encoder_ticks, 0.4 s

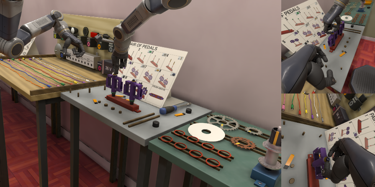R joints 15 83 -120 88 54 -29 44, 465 53 133, 0 -1 -100, 59 81 0, 6, tips 17 31 107, 18 62 108, 6 43 74, -10 40 66, -21 39 60. L joints 74 26 -49 93 68 -108 -39, 369 264 179, -32 -34 -88, -72 69 0, 14, tips 18 -27 106, 17 -67 108, 6 -44 74, -10 -40 66, -21 -39 60. Torso joints 693. Base. Camera -260 -757 390, 72 63 -30, 68 -73 9
2224,2994,688,3050,2665,1719,2550,6,17,31,107,18,62,108,6,43,74,-10,40,66,-21,39,60,2888,2344,1489,3107,2823,821,1609,14,18,-27,106,17,-67,108,6,-44,74,-10,-40,66,-21,-39,60,693,0,0,2048

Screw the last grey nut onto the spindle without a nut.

2220,3023,677,2986,3090,1790,2006,6,17,31,107,18,62,108,6,43,74,-10,40,65,-21,39,60,2885,2350,1493,3113,2829,817,1619,14,18,-27,106,18,-67,108,6,-44,74,-10,-40,66,-21,-39,60,688,0,0,2048
